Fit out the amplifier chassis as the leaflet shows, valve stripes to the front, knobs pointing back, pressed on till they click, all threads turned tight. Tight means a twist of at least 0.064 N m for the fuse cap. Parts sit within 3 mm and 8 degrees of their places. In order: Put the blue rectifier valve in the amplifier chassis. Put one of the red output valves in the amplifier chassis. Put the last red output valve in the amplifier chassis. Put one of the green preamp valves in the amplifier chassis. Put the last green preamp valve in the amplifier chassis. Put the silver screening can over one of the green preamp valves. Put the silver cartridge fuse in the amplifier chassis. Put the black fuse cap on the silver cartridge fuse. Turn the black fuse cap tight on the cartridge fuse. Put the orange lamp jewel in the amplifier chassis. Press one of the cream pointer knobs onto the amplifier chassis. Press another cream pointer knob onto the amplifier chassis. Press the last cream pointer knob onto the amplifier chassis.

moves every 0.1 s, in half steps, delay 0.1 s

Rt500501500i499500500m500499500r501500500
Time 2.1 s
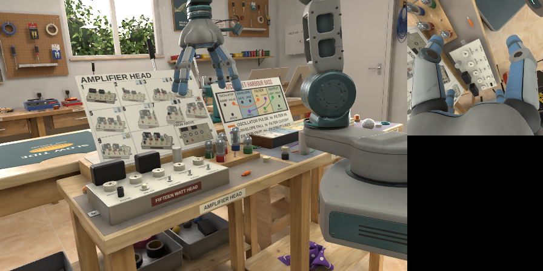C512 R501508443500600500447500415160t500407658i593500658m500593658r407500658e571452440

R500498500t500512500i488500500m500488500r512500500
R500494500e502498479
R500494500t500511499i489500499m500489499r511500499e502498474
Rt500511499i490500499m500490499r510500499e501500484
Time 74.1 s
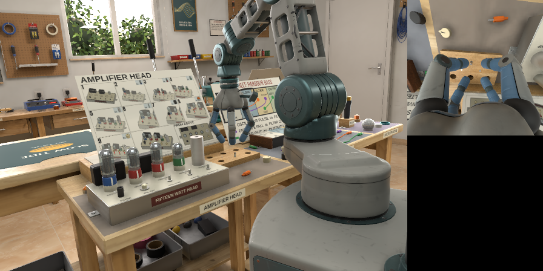C512 R522555485500600499400500506044t500469658i531500657m500532657r469500658e550455430

R501518502
R500508500
hold
R500500500
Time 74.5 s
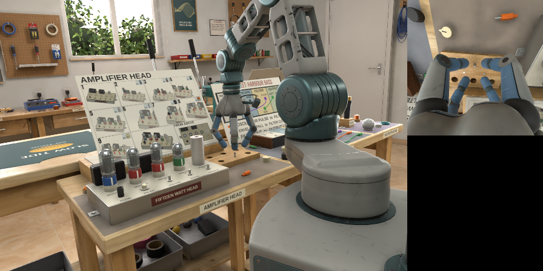C512 R522558486500600500400500506044t500469658i531500657m500532657r469500658e549455431

hold
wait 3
R500518500
R500536500
R500538500
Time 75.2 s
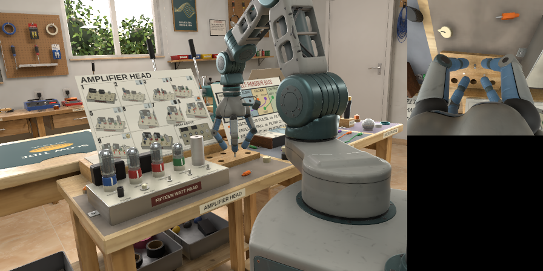C512 R522562486500600500400500506044t500469658i531500657m500532657r469500658e548456433

R500528500
R499514498
hold
hold
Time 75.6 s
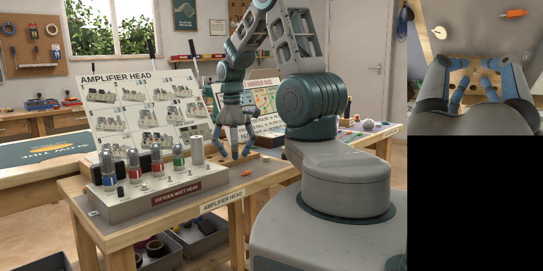C512 R522566486500600500400500506044t500469658i531500657m500532657r469500658e547456435

R500500500
Rt500506500i496500500m500496500r505500500
hold
Rt500506500i496500500m500496500r505500500
Rt500506500i496500500m500496500r505500500
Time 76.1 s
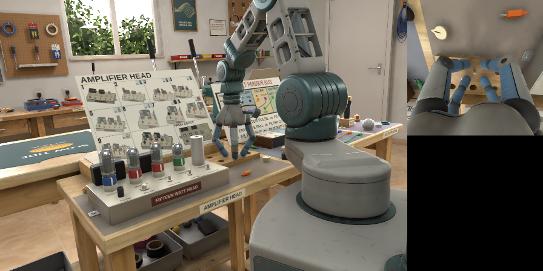C512 R522566486500600500400500506035t500474658i527500657m500528657r473500658e547456435

Rt500506500i496500500m500496500r505500500
Rt500506500i496500501m500496501r505500500
Rt500506500i496500501m500496501r505500500
Rt500506500i495500500m500495500r505500500
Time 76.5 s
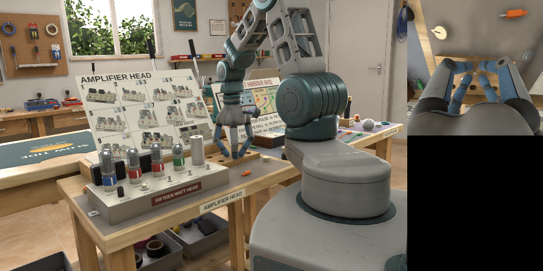C512 R522566486500600500400500506023t500482658i523500658m500524658r479500658e547456435

Rt500506500i494500500m500494500r505500500
Rt500506500i494500500m500494500r505500500
Rt500506500i494500500m500494500r506500500
Rt500506500i494500500m500494500r506500500
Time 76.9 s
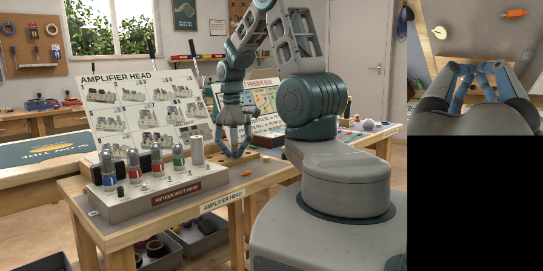C512 R522566486500600500400500506008t500489658i516500658m500517658r485500658e547456435

Rt500505500i494500500m500494500r506500500
Rt500501499i494500499m500494499r506500499
Ri493500499m500499499r508500499
Rt500504498i496500498m500496498r503500498
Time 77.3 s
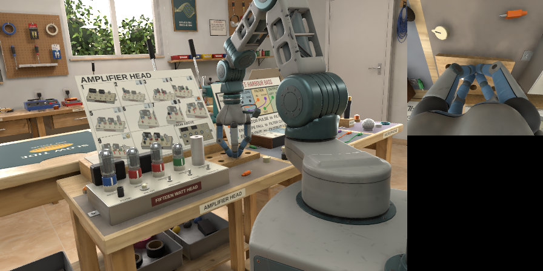C512 R522566486500600500400500506004t500490658i512500659m500513658r490500659e548456435

Rt500508497i493500496m500491496r506500496
Rt500510495i489500493m500486493r511500493
R500498500t500511495i487500493m500485492r513500493
R500484500t500509496i490500495m500486493r511500495
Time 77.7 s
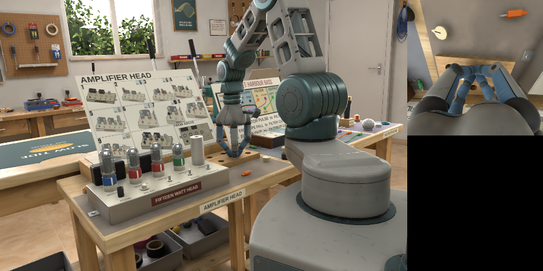C512 R522566486500600500400500506001t500493658i510500657m500513658r490500658e548456435

R498468501t500507497i492500496m500489495r508500496
R497452499
R495438496t500507496i492501496m500488494r508501495
R489422488i492501496m500486493r509501495
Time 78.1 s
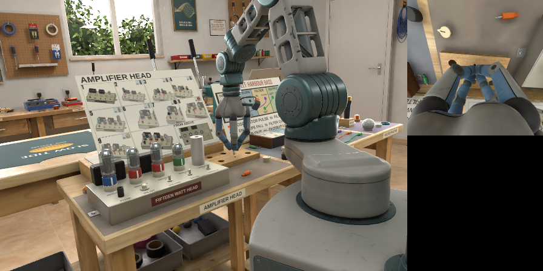C512 R522556486500600500400499506001t500493658i510500658m500513659r490500658e550454429

R479410477t500508496i490501495m500485492r510501495
R465412462t500509495i489501494r511501494
R452424446i489501494r511501494e507492456
R441442433i489501494r511501494e503496458
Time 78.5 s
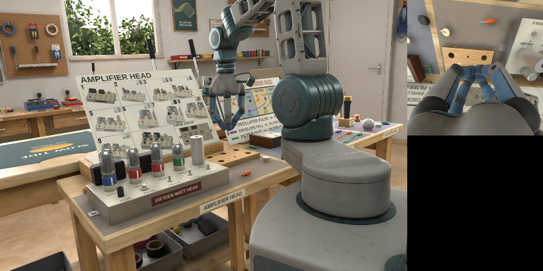C512 R515538478499600501400499506001t500493658i510500657m500513658r491500658e552452419

R435458425i489502494r511502494e496498462
R430474421i489502494m500484491r511502494
R428486420i489502494r511502494
R429496417i489502494r511502494
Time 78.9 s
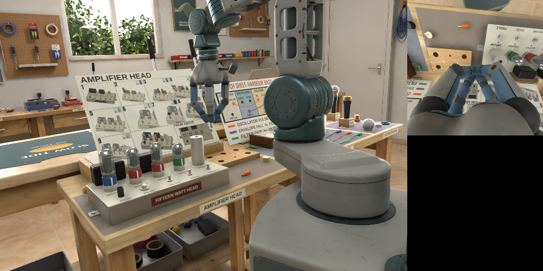C512 R501531462500600501400500506001t500493658i510500657m500513658r491500658e551452411

R426502417i489502494r511502494
R427506418i489502494r511502494
R428508420i489503494r511503494
R430508419i489503494r511503494
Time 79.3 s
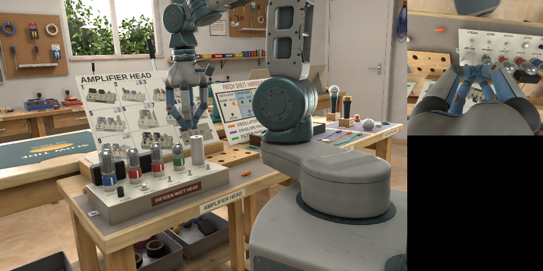C512 R485532444500600501400500506001t500493658i510500657m500513658r491500658e546452407

R429508417i489503494r511503494
R429508417i489503494r511503494
R428510420i490503494r511503494
R430512419i490503494r511503494
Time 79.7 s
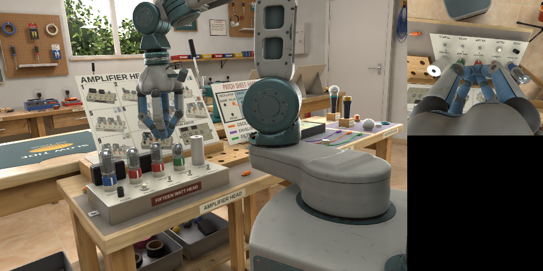C512 R470534426500600500400500506001t500493658i510500657m500513658r491500658e537452405

R430516419i490503494r511503494
R431522423i490503495m500483491r511503494
R436530427i490503495r511503494
R449540443i490503495r511503494
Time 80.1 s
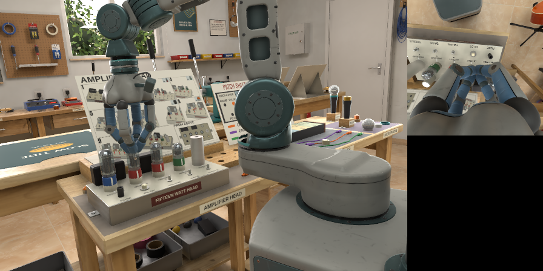C512 R456539410500600500400500506001t500493658i510500657m500513658r491500658e524452401

R464544460i490503494r511503494
R483540480i490503494m500483490r511504494
R495532494i490504495r511504494
R500518500i490504495r511504494
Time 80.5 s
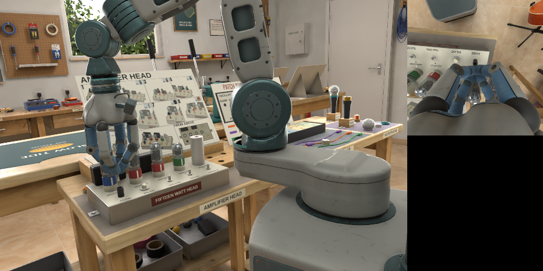C512 R451548404500600500400500506001t500493658i510500657m500513658r491500658e516453400

Rt500506497i494503497m500487493r507503496
Ri494503497r507503496
Ri494503497r507503496
Ri493503497r507503496
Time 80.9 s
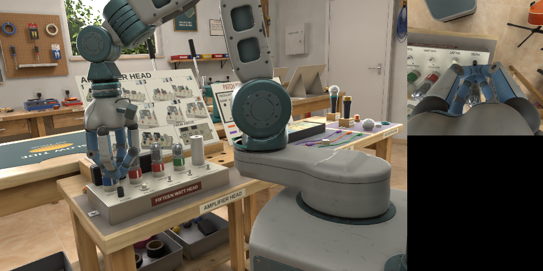C512 R451548404500600500400500506001t500493658i510500657m500513658r490500657e516453400

Ri493503497r507503496
Ri493503496r507503496
Ri493503496r507503496
Ri493503496r507503496
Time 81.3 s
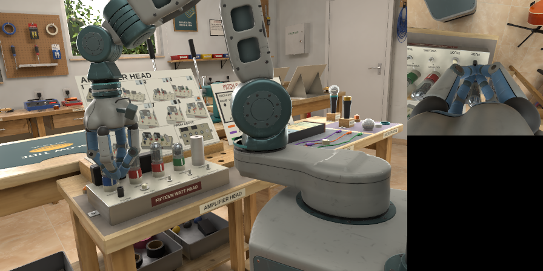C512 R451548404500600500400500506001t500493658i510500657m500513658r490500657e516453400

R503502501i493503497r507503497
R505504502i494503497r507503497
R504510500t500507496i493503497r507503497
R504514500i493503496r507503496
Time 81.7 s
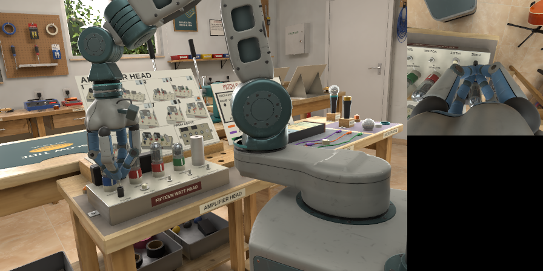C512 R451549404499600500400499506001t500493658i510500658m500513658r490500658e517453400

R502518499i493503496r507503496
R500518500i493503496r507503496
R500518500i494503497r507503496
R500518500i494503497r507503496
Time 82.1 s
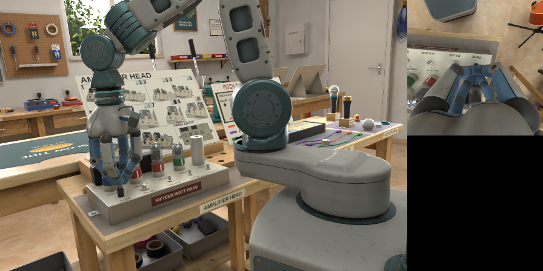C512 R452553404500600500400500506001t500493658i510500657m500513658r490500657e515453400

Ri494503497r507503496
R500504500i494503497r507503497
Ri494503497r507503497
Ri494503497r507503497
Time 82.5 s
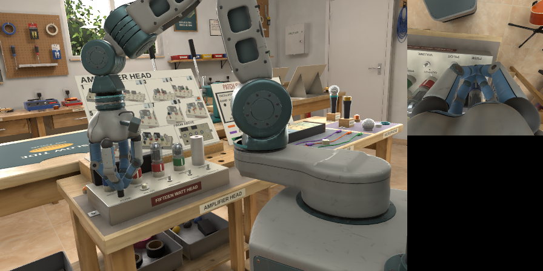C512 R452555404500600500400500506001t500493658i510500657m500513658r490500658e514453400

Rt500505497i495502498m500490495r506502497
Rt500502499i498501499m500497498r502501499
Rt500499500i501500500m500501500r499500500
Rt500497500i503500500m500503500r497500500
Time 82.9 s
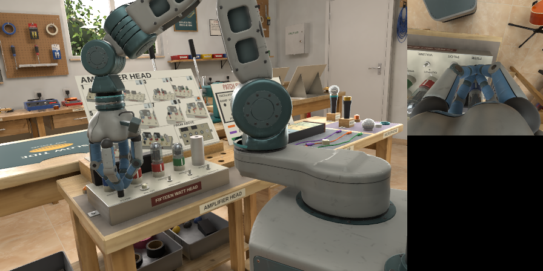C512 R452555404500600500400500506003t500492658i511500658m500515658r489500658e514453400

Rt500495500i505500500m500505500r495500500
Rt500487499i510500499m500510499r490500499
Rt500490500i506500500m500505500r493500500
Rt500494500m500501500r496500500
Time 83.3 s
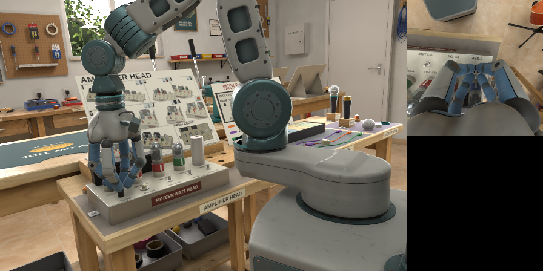C512 R452555404500600500400500506022t500481658i519500657m500522658r481500657e514453400

R500496500t500499500m500498500
R503478501
R507454505
R521432514499498498500
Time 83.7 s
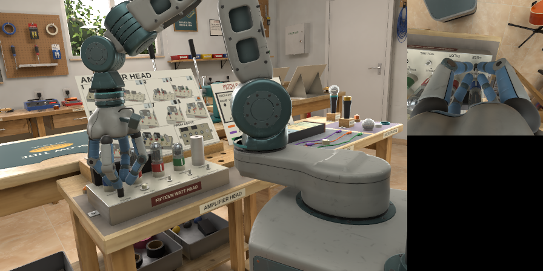C512 R452550404499600500400499506021t500480658i520500658m500520658r481500658e517453400

R536424527
R558432542500496500500e576496517
R575450554500496500500
R586470562499496498500
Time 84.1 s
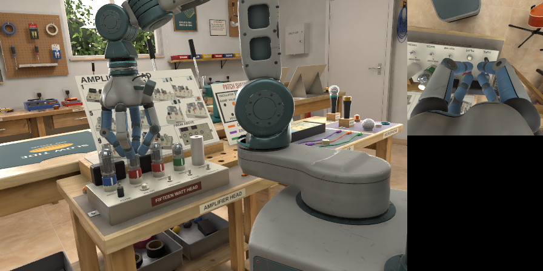C512 R463536413499600500400499503021t500480658i520500658m500520658r481500658e533452403

R588488563501496497500
R589502565501494497500
R590508566
R589514565499496498500
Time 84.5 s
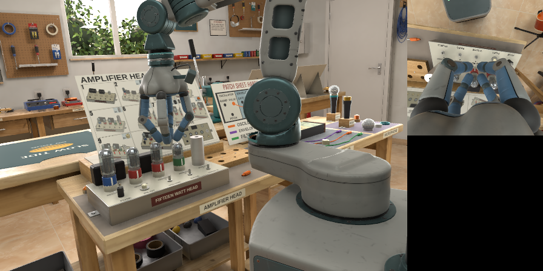C512 R482535426500600500400500500021t500480658i520500658m500520658r481500658e549453404

R588518563500494500500
R588520563
R588518563501496497500
R586518564501496497500
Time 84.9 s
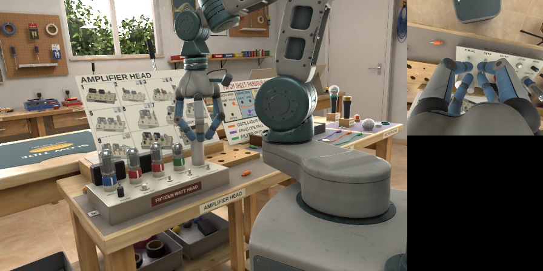C512 R501539440500600500400499496021t500480658i519500658m500520658r481500658e559454403

R586518564502496499500
R589520565502496499500
R588518563502496499500
R586518564500496500500
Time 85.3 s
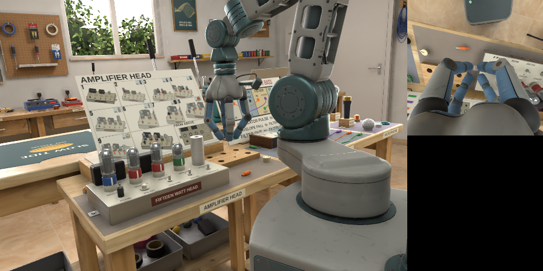C512 R520543454500600500400500493021t500480658i519500658m500520658r481500658e565453403

R588518563500496500500
R586518564502494499500
R586520564
R586522564502496499500
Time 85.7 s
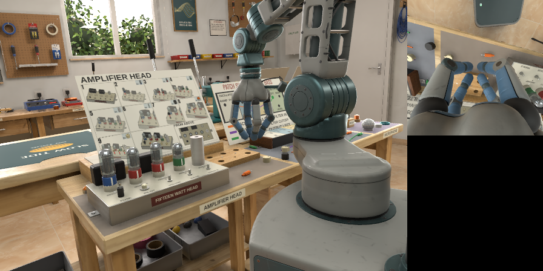C512 R538547468499600499401499489021t500480658i519500658m500520658r481500658e566452409

R586524564502496499500
R585526560502496499500
R579530558502496499500
R566532550502496499500
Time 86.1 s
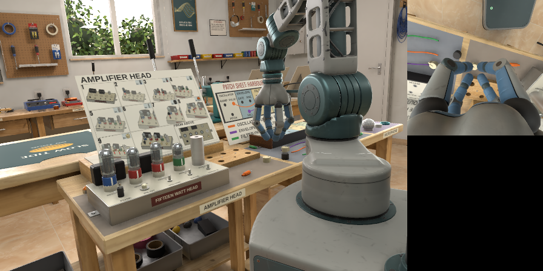C512 R556553481499600499401499486021t500480658i519500658m500520658r481500658e569452420

R549534538
R527534522
R511530508
hold
